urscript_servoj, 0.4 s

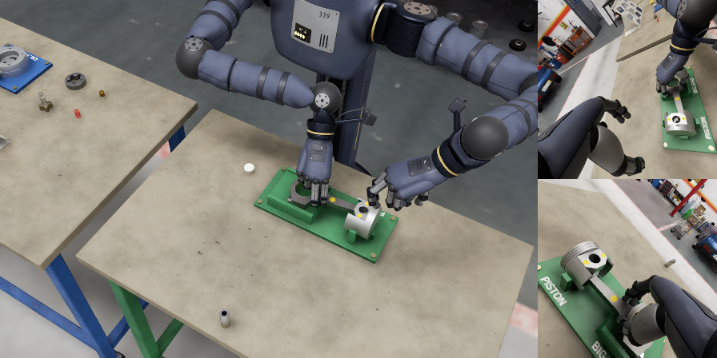R joints 84 -8 -94 96 -131 82 -93, 419 203 67, -4 2 -100, 93 36 -3, 26, tips 19 37 121, 24 77 126, 6 78 125, -10 43 56, -22 42 51. L joints 100 79 -81 94 118 -81 -41, 479 391 235, -1 0 -100, -53 85 0, 67, tips 15 -6 124, 23 -88 125, 6 -87 126, -10 -40 66, -21 -39 59. Torso joints 663. Camera 1150 518 1089, -53 -33 -78, -54 84 0
servoj([1.4729, -0.1443, -1.6380, 1.6711, -2.2860, 1.4396, -1.6267]) # right
rq_move(186) # right
set_thumb([0.019, 0.037, 0.121]) # right
set_index([0.024, 0.077, 0.126]) # right
set_middle([0.006, 0.078, 0.125]) # right
set_ring([-0.010, 0.043, 0.056]) # right
set_little([-0.022, 0.042, 0.051]) # right
servoj([1.7457, 1.3844, -1.4150, 1.6380, 2.0589, -1.4111, -0.7100]) # left
rq_move(78) # left
set_thumb([0.015, -0.006, 0.124]) # left
set_index([0.023, -0.088, 0.125]) # left
set_middle([0.006, -0.087, 0.126]) # left
set_ring([-0.010, -0.040, 0.066]) # left
set_little([-0.021, -0.039, 0.059]) # left
set_torso([0.663])

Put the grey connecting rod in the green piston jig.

servoj([1.4696, -0.1437, -1.6436, 1.6767, -2.2888, 1.4393, -1.6237]) # right
rq_move(125) # right
set_thumb([0.016, 0.018, 0.124]) # right
set_index([0.024, 0.082, 0.125]) # right
set_middle([0.006, 0.083, 0.125]) # right
set_ring([-0.010, 0.041, 0.060]) # right
set_little([-0.022, 0.040, 0.054]) # right
rq_move(79) # left
set_thumb([0.015, -0.005, 0.125]) # left
set_index([0.023, -0.087, 0.125]) # left
set_middle([0.006, -0.088, 0.126]) # left
